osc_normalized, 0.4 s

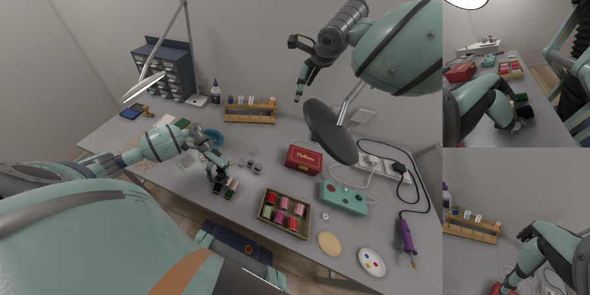R 656 -16 326, 0 0 -100, 100 0 0, 96, tips 15 -12 123, 21 106 124, 4 106 125, -13 107 122. L 352 158 49, -45 -16 -88, -13 99 -11, 25, tips 15 -19 124, 15 -75 125, 6 -44 74, -10 -40 66. Camera 118 32 601, 56 26 -78, 42 -91 -1

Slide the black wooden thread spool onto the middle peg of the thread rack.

[0.000, 0.000, 0.000, 0.000, 0.000, 0.000, -1.00, 0.000, 0.000, 0.000, 0.000, 0.000, 0.000, 0.000, 0.000, 0.000, 0.000, 0.000, 0.000, -0.077, -0.024, -0.150, -0.001, 0.005, -0.002, 0.47, 0.000, 0.000, 0.000, 0.000, 0.000, 0.000, 0.000, 0.000, 0.000, 0.000, 0.000, 0.000]
